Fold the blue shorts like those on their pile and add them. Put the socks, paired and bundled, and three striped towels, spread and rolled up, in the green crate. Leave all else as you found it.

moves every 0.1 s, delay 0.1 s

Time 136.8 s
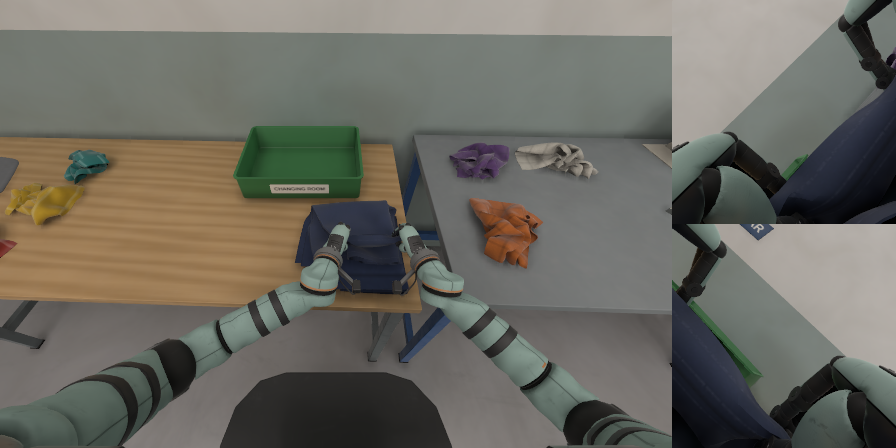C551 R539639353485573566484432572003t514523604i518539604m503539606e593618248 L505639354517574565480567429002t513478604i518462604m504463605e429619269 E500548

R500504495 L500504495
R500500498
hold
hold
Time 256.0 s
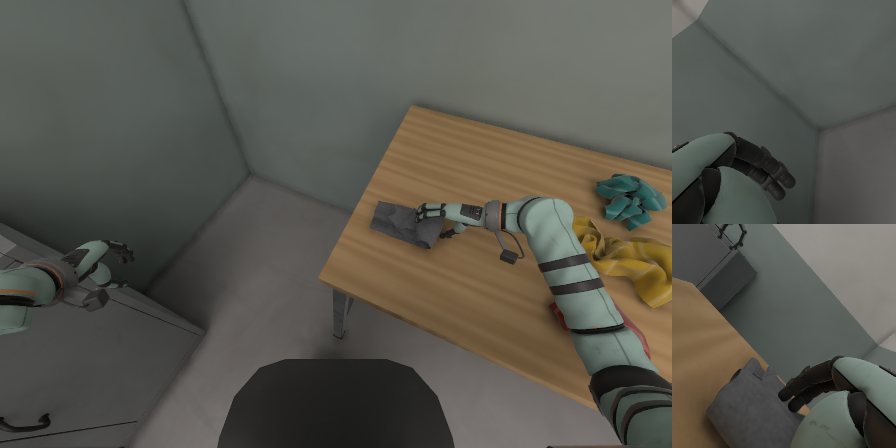C557 R555627333463591517417459539062t513502605i518576605m504576605e604608249 L400611299499600509523509403034t513484604i518437605m503438605e364544216 E500548

R500500500t500511500i500487500m500488500
R500500499t500511500i500488500m500488500
R500500499t500510500i500488500m500488500
Rt500510500i500488500m500488500
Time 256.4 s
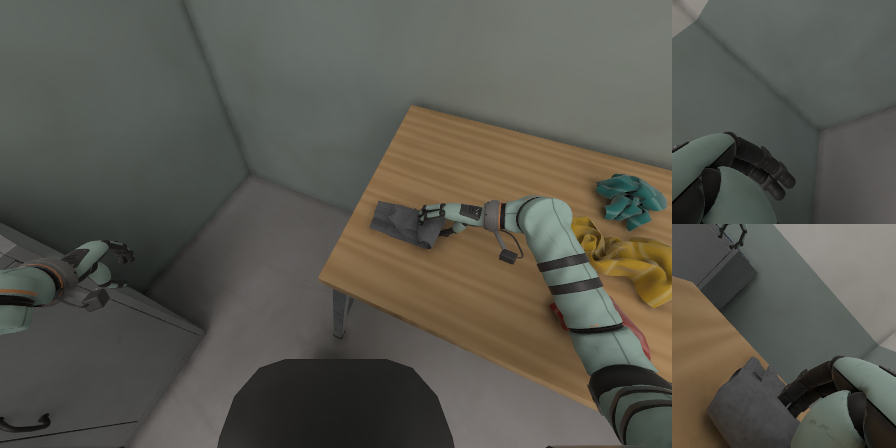C557 R555628333463591517417459539039t513512605i518563605m504564605e603608249 L400611299499600509523509403034t513484604i518437605m503438605e364544216 E500548

R500500499500499499500t500510500i500495500m500495500
Rt500509500i500495500m500495500
R499500499500500500500t500503499i500496499m500498499
Rt500507498i500492498m500495499
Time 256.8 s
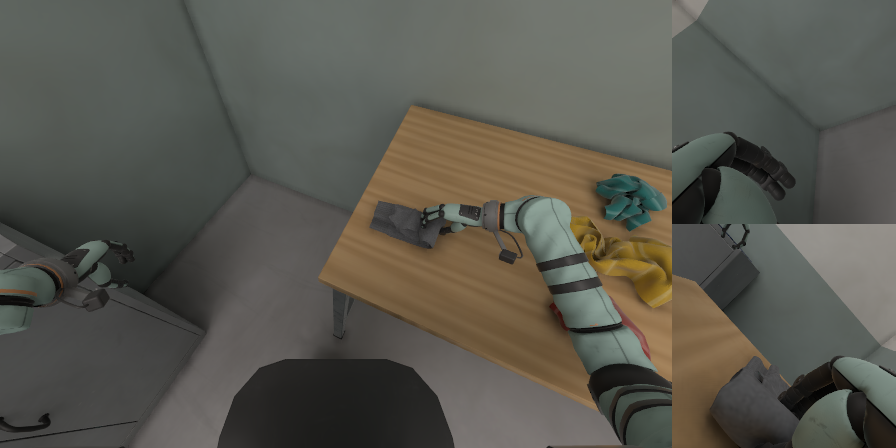C557 R555628333463592517417460538020t513522605i518555606m504555606e603608249 L400611299499600509523509403034t513484604i518437605m503438605e364544216 E500548

R500500499t500508497i500492498m500494498
R500500500m500495499
R500501500
hold
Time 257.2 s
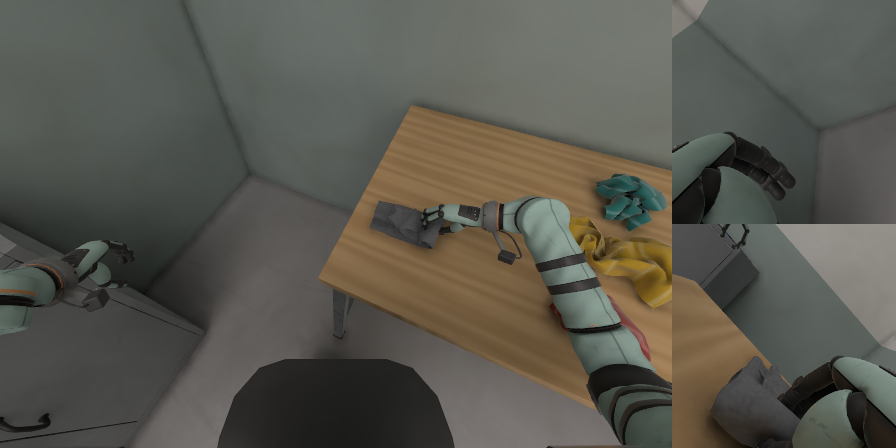C557 R555629333463591517417460538013t513525604i518550605m503551605e603608249 L400611299499600509523509403034t513484604i518437605m503438605e364544216 E500548

R500501499
hold
R500501499
R500501500
R500501500
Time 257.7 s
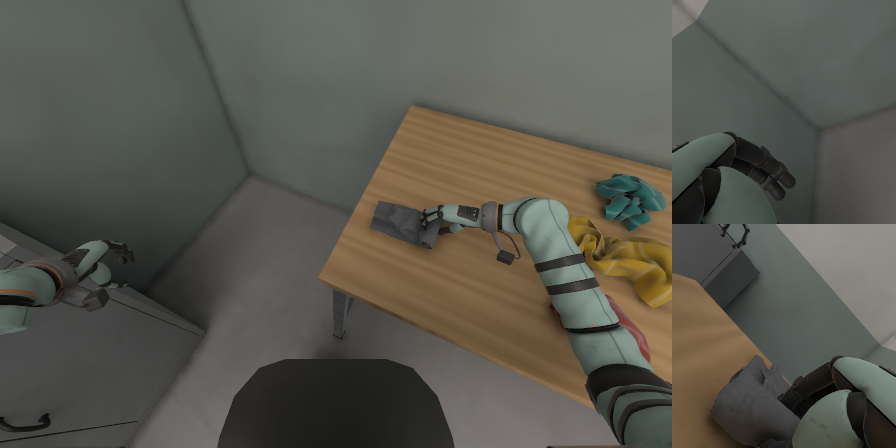C557 R555629334463591517417459538013t513525604i518550605m503551605e603609249 L400611299499600509523509403034t513484604i518437605m503438605e364544216 E500548

hold
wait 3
R499498500498500496500
R497495501496500491500e504494510
R495491502495500487500
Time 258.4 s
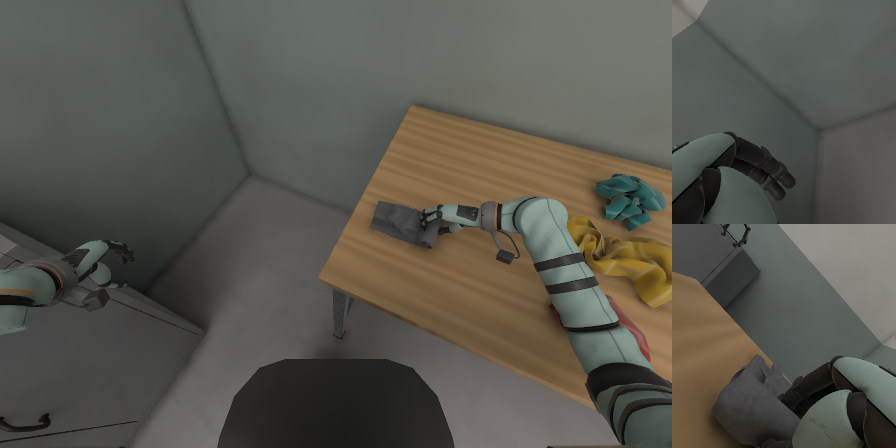C557 R555629334465592516416462539013t513525604i518550605m503551605e603608250 L400611299499600509523509403034t513484604i518437605m503438605e364544216 E500548

R493489502493500485500
R492489502493500484500
R492490503493500484500
R492490503492500484500
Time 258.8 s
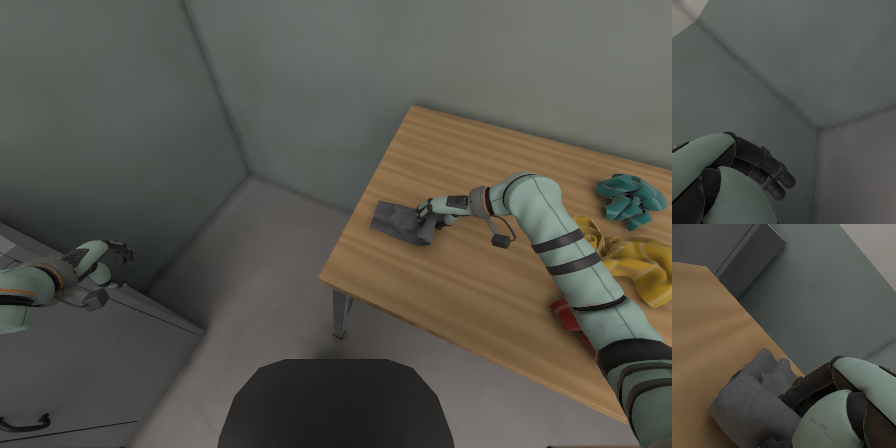C557 R552626334487599506410485541012t513525604i518549605m503551605e607601259 L400611299499600509523509403034t513484604i518437605m503438605e364544215 E500548

R491490503492500484500
R490490503493500484500i499496499
R489491504493500484500
R489493504492500483500
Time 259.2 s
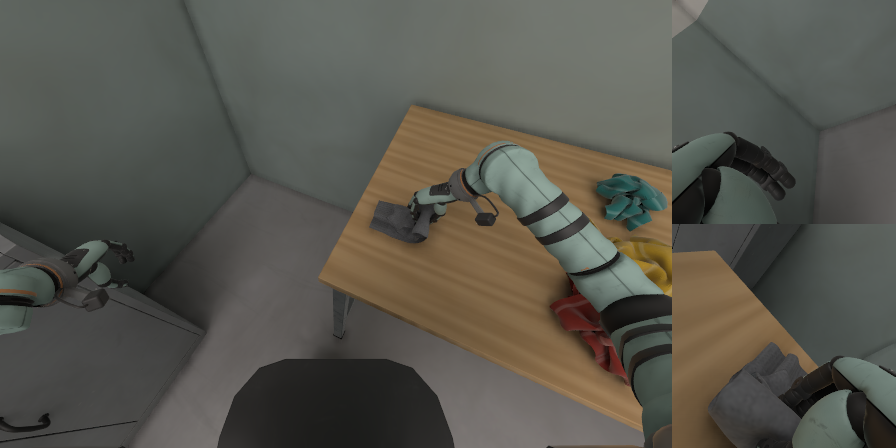C557 R549623336508600496409509542012t513525604i518549605m503550605e606592272 L400611299499600509523509403034t513484604i518437605m503438605e364544215 E500548

R489494504492500484500i500496499
R489496504493500484500
R488498504493500484500e475486528
R488498504493500484500e471486527
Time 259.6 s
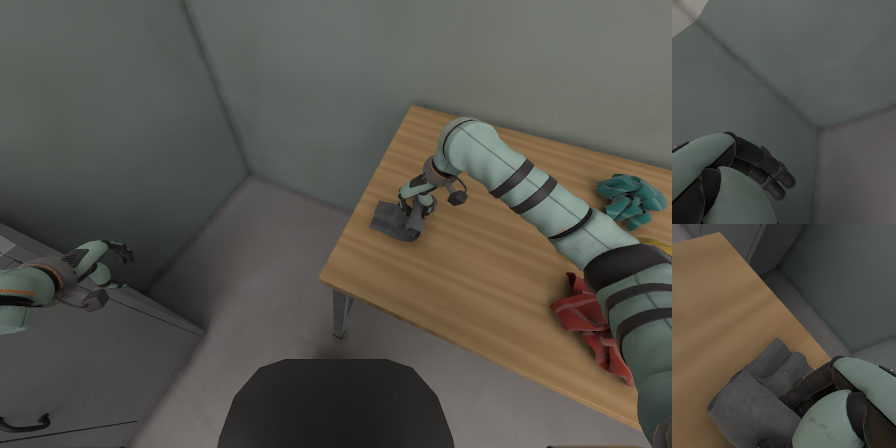C557 R545620337536592483417540538012t513525604i518549605m503550605e599583287 L400611299499600509523509403034t513484604i518437605m503438605e364544215 E500548

R488498504493500484500
R488499504493500484500
R487501504493500484500
R488504504493500483500
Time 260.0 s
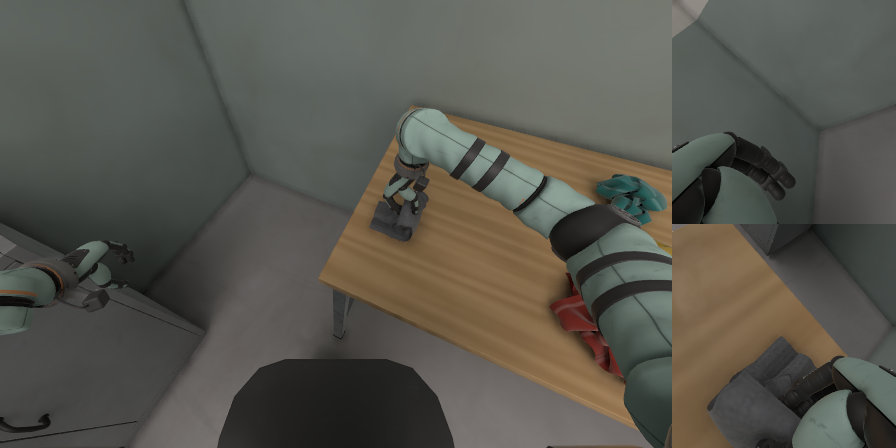C557 R540620339557577473430563532012t513525604i518549605m503550605e587576298 L400611299499600509523509403034t513484604i518437605m503438605e364544215 E500548

R489506504493500484500m500497500
R491506503495500488500
R494504501497500492500i500496499
R498502500498499496500t501507499m500498499
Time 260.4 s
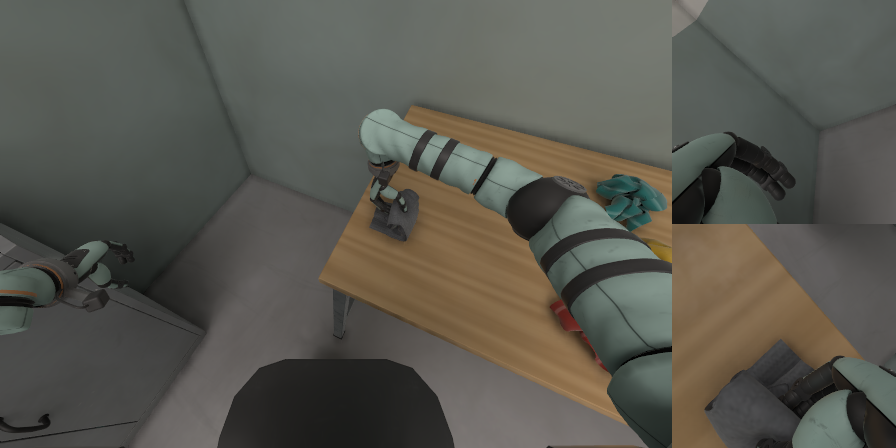C557 R536622341572560466445580525012t513525604i518548605m503550605e571572304 L400611299499600509523509403034t513484604i518437605m503438605e365544215 E500548

Ri500495499
Rm500498499
hold
Rt500505499i499497499
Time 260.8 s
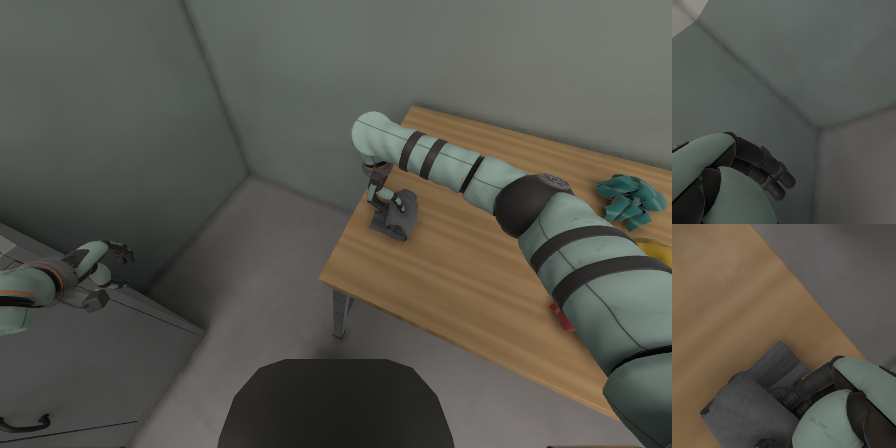C557 R535623342576555465450583523011t513525604i518548605m503549605e568571305 L400611299499600509523509403034t513484604i518437605m503438605e364544215 E500548

R500499499t500504499i499498499
R495501501499501497500t500503499
R492502503498501495500i500498500m500499500
R494501502499500496500i500499500
Rt500503500
